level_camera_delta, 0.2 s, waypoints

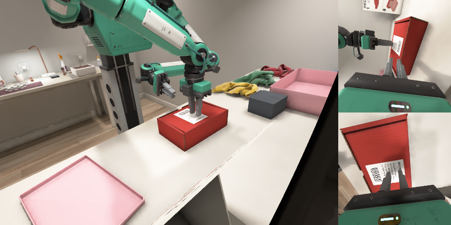R 71 304 573, 0 100 0, 61 -1 -79, 21. L -12 281 714, 57 31 -76, -18 95 24, 12. Base. Camera 1184, -4 46 89, 100 9 0

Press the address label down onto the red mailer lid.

R495513506500500500500 L534490541500510500500 B500500500
